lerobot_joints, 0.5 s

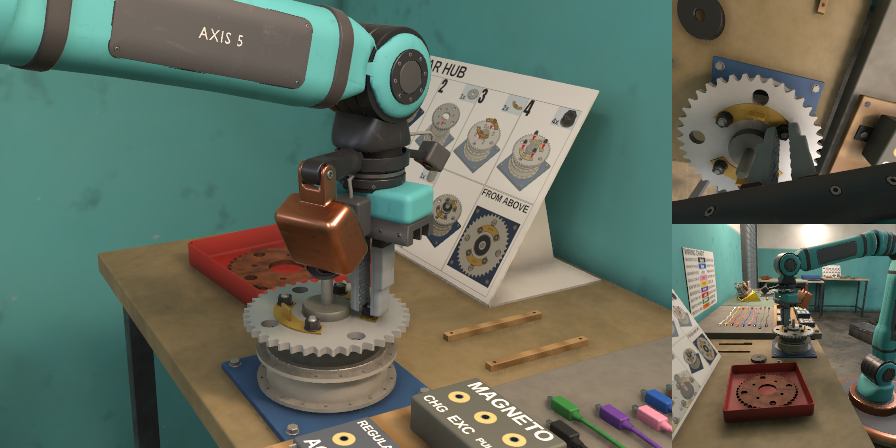R joints -16 -7 110 0 76 170, 562 139 105, 0 -1 -100, 44 -90 1, 12. Base. Camera 180 -513 438, 44 84 -32, 89 -46 0
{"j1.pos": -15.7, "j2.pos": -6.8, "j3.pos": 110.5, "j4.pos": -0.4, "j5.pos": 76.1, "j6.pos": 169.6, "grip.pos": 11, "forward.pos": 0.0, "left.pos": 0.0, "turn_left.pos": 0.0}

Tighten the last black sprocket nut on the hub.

{"j1.pos": -15.5, "j2.pos": -6.8, "j3.pos": 110.4, "j4.pos": 0.1, "j5.pos": 76.4, "j6.pos": 128.6, "grip.pos": 25, "forward.pos": -0.1, "left.pos": -0.1, "turn_left.pos": 0.0}
